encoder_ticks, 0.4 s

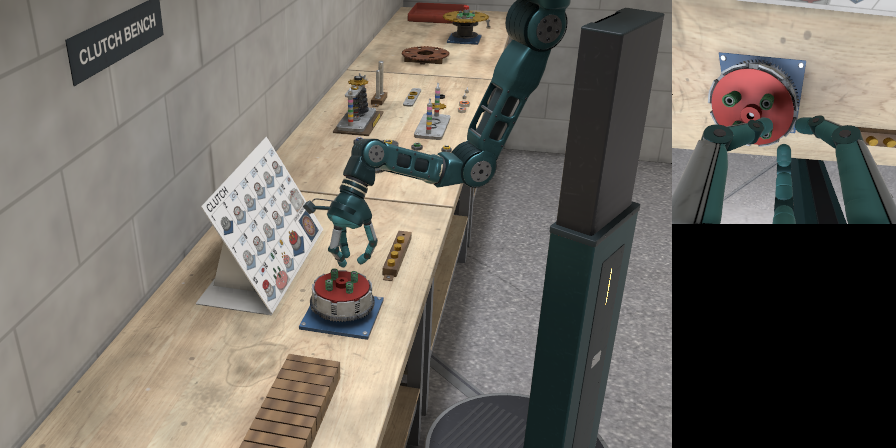R joints -60 17 95 21 -77 150, 270 409 978, -1 2 -100, 2 -100 -2, 32, tips 0 -24 152, 21 12 152, -21 12 153. Torso joints 826. Base. Camera -763 1592 1905, 59 -65 -47, -75 -67 -2
1368,2238,3131,2289,1177,3759,32,0,-24,152,21,12,152,-21,12,153,826,0,0,2048

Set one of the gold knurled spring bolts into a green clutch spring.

1497,2097,3229,2388,1125,3574,32,0,-24,152,21,12,152,-22,12,153,826,0,0,2048
